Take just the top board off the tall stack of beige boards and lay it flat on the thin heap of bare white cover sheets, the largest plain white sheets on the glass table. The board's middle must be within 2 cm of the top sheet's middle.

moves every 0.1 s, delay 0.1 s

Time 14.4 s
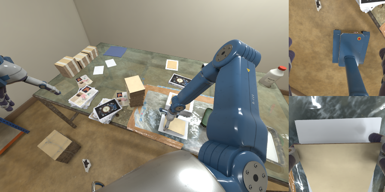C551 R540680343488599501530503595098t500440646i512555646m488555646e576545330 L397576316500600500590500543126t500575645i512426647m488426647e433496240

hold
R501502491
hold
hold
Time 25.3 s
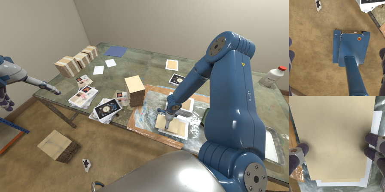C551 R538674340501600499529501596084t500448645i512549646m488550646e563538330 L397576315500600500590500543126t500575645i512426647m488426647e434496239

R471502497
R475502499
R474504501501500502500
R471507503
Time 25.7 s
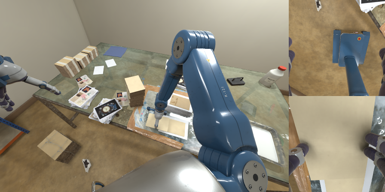C551 R522674343501600498529501596084t500448645i512549646m488550646e535536329 L397576316500600500590500543126t500575645i512426647m488426647e433496240

R469511503502500502500
R475514501502500501500
R484514501
R493512500
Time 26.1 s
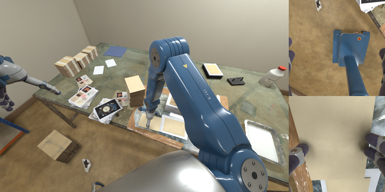C551 R509679345500600500528500596084t500448645i512549646m488550646e518540326 L397576316500600500590500543126t500575645i512426647m488426647e434496240

R499508500
hold
hold
R500499498
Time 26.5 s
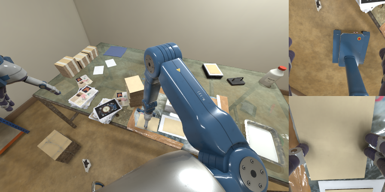C551 R506683346500600500529500596084t500448645i512549646m488550646e515544326 L397576315500600500590500543126t500575645i512426647m488426647e433496239

hold
hold
hold
hold
R500500497
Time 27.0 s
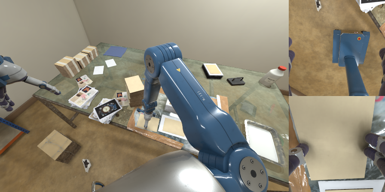C551 R506683346500600500529500596084t500448645i512549646m488550646e516544326 L397576315500600500590500543126t500575645i512426647m488426647e433496240

hold
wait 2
Rt500515500i500488500m500488500
Rt500501500i500499500m500499500
Rt500498500i500502500m500502500
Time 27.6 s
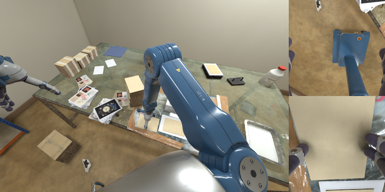C551 R506683345500600500529500596084t500448645i512549646m488550646e515544326 L397576315500600500590500543126t500575645i512426647m488426647e433496240

Rt500496500i500504500m500504500
Rt500495500i500505500m500505500
Rt500497500i500503500
Rt500499500
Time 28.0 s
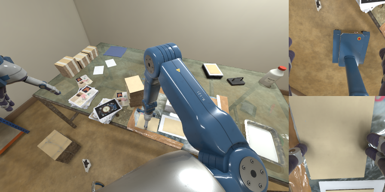C551 R506683345500600500529500596089t500446646i512552647m488552646e515544326 L397576315500600500590500543126t500575645i512426647m488426647e433496240

Rt500501500
R501497498m500500501
R502492498
R509485497m500499500
R525477495499500500500
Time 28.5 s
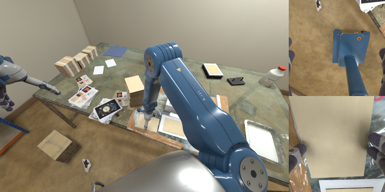C551 R507682345500600500529500596092t500445646i512553647m488555647e516543326 L397576315500600500590500543126t500575645i512426647m488426647e433496240

R539476492498500500500
R544483490
R544491488
R545495487
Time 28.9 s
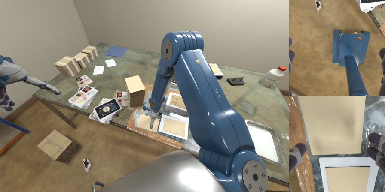C551 R517674343498600498529502596091t500445646i512553647m488553647e531535328 L397576316500600500590500543126t500575645i512426647m488426647e433496240

R546498486
R549501485
R551504485
R551508486
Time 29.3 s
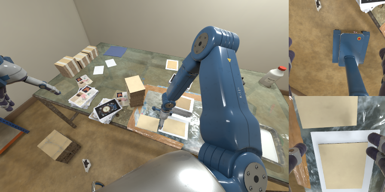C551 R533672341499600498530502595091t500445646i512553647m488553646e559535330 L397576315500600500590500543126t500575645i512426647m488426647e434496240

R549512487500500498500
R542514488
R532515490
R521513492
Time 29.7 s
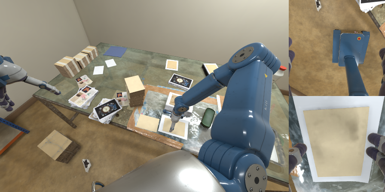C551 R550677338498600500530501596091t500445646i512553647m488553646e590547323 L397576316500600500590500543126t500575645i512426647m488426647e433496240

R512510494
R506506495
hold
hold
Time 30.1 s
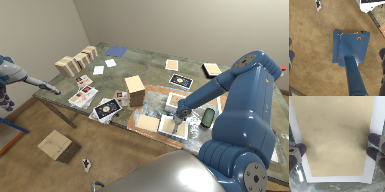C551 R555682338500600499529501596091t500445646i512553647m488553646e593551323 L397576316500600500590500543126t500575645i512426647m488426647e433496240

hold
hold
R504501495500500500500
R503503495501500499500
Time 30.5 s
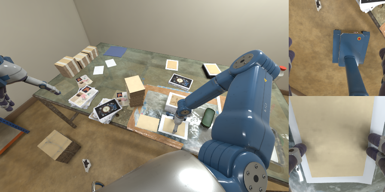C551 R555682338500600499529501596091t500445646i512553647m488553646e592551324 L397576316500600500590500543126t500575645i512426647m488426647e433496240

hold
R503501494
hold
hold
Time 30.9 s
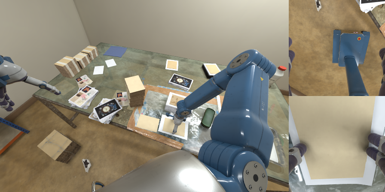C551 R555683338500600500529499596092t500445646i512554647m488554646e590551325 L397576316500600500590500543126t500575645i512426647m488426647e433496240

hold
hold
hold
hold
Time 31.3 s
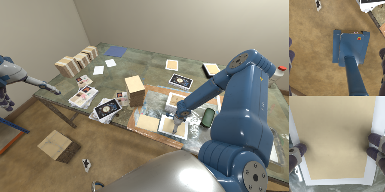C551 R554683338500600500529500596092t500445645i512554646m488554646e590551325 L397576316500600500590500543126t500575645i512426647m488426647e433496240

Rt500505500i500495500m500495500
hold
Ri500495500m500494500
Rt500503500i500494500m500494500
Rt500499500i500499500m500499500
Rt500508501i500493501m500493501
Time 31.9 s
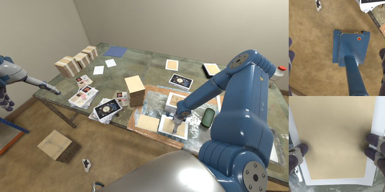C551 R554683338500600501529499596085t500447645i512550646m488550646e590551325 L397576316500600500590500543126t500575645i512426647m488426647e433496240

Rt500518500i500486500m500486500
Rt500524498i500482499m500481499
Rt500524498
Rt500526498i500479499m500479499
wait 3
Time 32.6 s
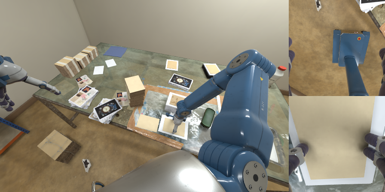C551 R554683338500600501529499596084t500448646i512549647m488549647e590551325 L397576316500600500590500543126t500575645i512426647m488426647e433496240

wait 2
R504496495
R505493495
R505490495
R505488495
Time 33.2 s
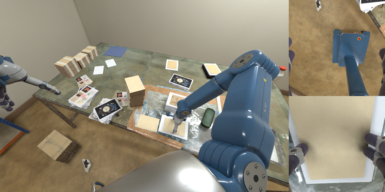C551 R555682338500600501529499596084t500448646i512549647m488549647e592551324 L397576315500600500590500543126t500575645i512426647m488426647e433496240

R504485495
R505485495
R506486495
R506488494
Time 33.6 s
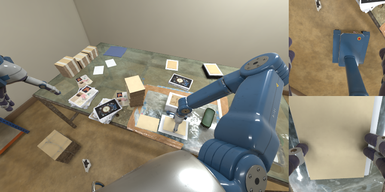C551 R555677338500600501529499596084t500447646i512549647m488549647e599551319 L397576316500600500590500543126t500575645i512426647m488426647e433496240

hold
R506495495
hold
hold
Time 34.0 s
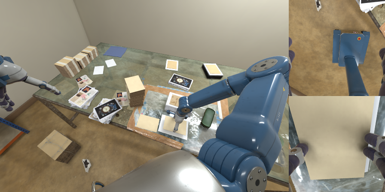C551 R554675338500600501529499596084t500447646i512549647m488549647e602552316 L397576316500600500590500543126t500575645i512426647m488426647e433496240

R503488497499499500500
R500478499499496500500
R497471501499490500500
R496468502499484500500
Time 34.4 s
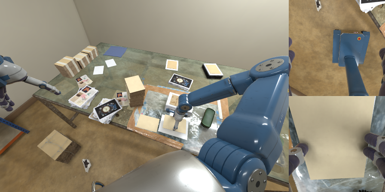C551 R553670339500600500526500597084t500447646i512549647m488549647e604551315 L397576316500600500590500543126t500575645i512426647m488426647e433496240

R495467503499481500500
R495468503499480500500
R494470503500480500500
R493470503500480500500
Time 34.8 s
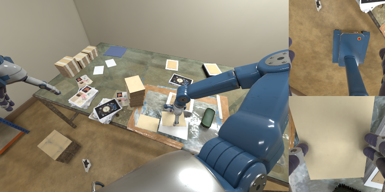C551 R548659342500600500503500600084t500447646i512549647m488549647e603544313 L397576316500600500590500543126t500575645i512426647m488426647e433496240

R492470504499480500500
R491471505499480500500
R490473506499481500500
R489473507499481501500
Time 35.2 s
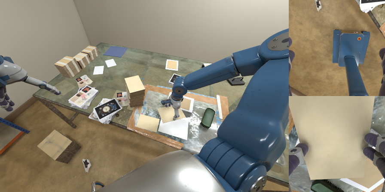C551 R543648346501600500474500597084t500447646i512549647m488549647e594531313 L397576316500600500590500543126t500575645i512426647m488426647e433496240

R488474508500481501500
R487475509500481501500
R486475510500480500500
R485476510500480500500
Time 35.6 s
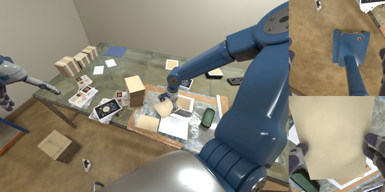C551 R535636352500600500446500584084t500448646i512549647m488549647e580518312 L397576316500600500590500543126t500575645i512426647m488426647e433496240

R483478511500481501500
R482479512500481501500
R481480514500480501500
R480481515500480500500
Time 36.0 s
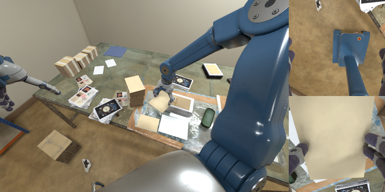C551 R526627358500600501425499566084t500447646i512549647m488549647e565509310 L397576316500600500590500543126t500575645i512426647m488426647e433496240

R480483515499481500500
R479484515500480501500
R478485516500480501500
R478487516500480501500
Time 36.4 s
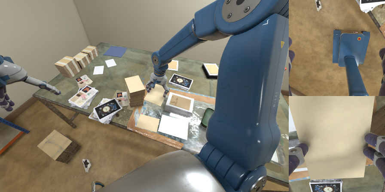C551 R517621365500600501409500542084t500447646i512549647m488549647e551506308 L397576316500600500590500543126t500575645i512426647m488426647e433496240

R477489517500480501500
R476491518500480500500
R476492518500481500500
R476494518500481500500
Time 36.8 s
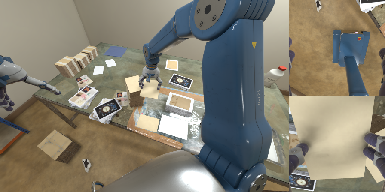C551 R506617373500600500401500516084t500447646i512549647m488549647e539508309 L397576316500600500590500543126t500575645i512426647m488426647e433496240

R476497518500480501500
R476499519500480501500
R476502519501480501500
R476505519501481500500
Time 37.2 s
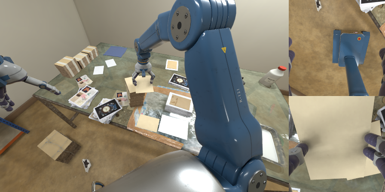C551 R497616380500600499400500491084t500447646i512549647m488549647e529514313 L397576316500600500590500543126t500575645i512426647m488426647e433496240

R476509519501484500500
R475514520500488500500
R479517517500493501500
R485521511499497500500
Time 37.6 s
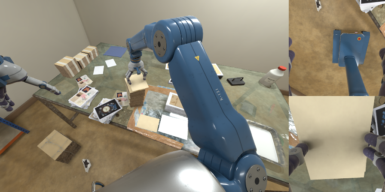C551 R487620389500600500405500469084t500447646i512549647m488549647e521525318 L397576316500600500590500543126t500575645i512426647m488426647e433496240

R493520505
R497517501
R500511499
R502508496
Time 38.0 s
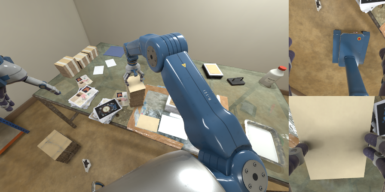C551 R481628394501600499406500466084t500447646i512549647m488549647e517536323 L397576315500600500590500543126t500575645i512426647m488426647e433496239

hold
R503503493
R504502493
R504503492
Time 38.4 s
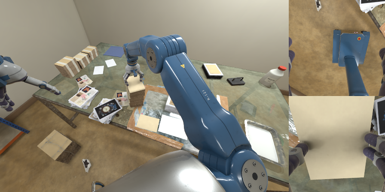C551 R481629395500600500406500466084t500447646i512549647m488549647e516537323 L397576315500600500590500543126t500575645i512426647m488426647e433496239

hold
hold
R505506489
R504507488
R504506488
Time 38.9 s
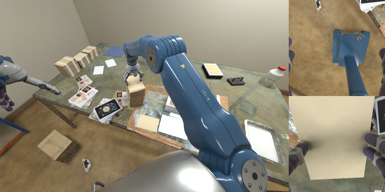C551 R481628395500600500406500466084t500447646i512549647m488549647e516537323 L397576315500600500590500543126t500575645i512426647m488426647e433496240

R504505489
hold
hold
hold
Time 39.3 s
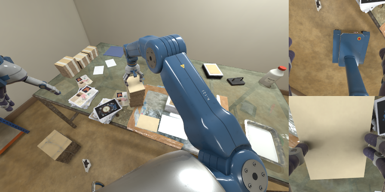C551 R480629395500600500406500466084t500447646i512549647m488549647e516537323 L397576315500600500590500543126t500575645i512426647m488426647e433496240

R505504491
hold
R505504491
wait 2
Rt500520499i500485499m500485499
Rt500507500i500495500m500495500
Rt500499500i500501500m500501500
Rt500496500i500503500m500503500
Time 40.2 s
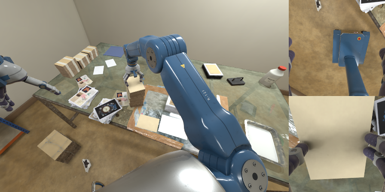C551 R481629394500600500406500466084t500447646i512549647m488549647e516537323 L397576315500600500590500543126t500575645i512426647m488426647e433496240

Rt500495500i500505500m500505500
hold
Rt500497500i500504500
Ri500502500
R505503491t500498500
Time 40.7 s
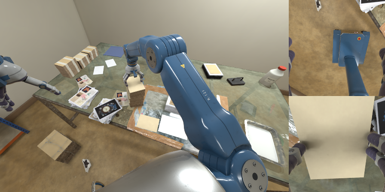C551 R481629394500600500406500466093t500443646i512554647m488553647e516537323 L397576315500600500590500543126t500575645i512426647m488426647e433496240

R505498491i500499500
R505492490
R507483487499500500500t500501500
R510476481500499500500t500502500
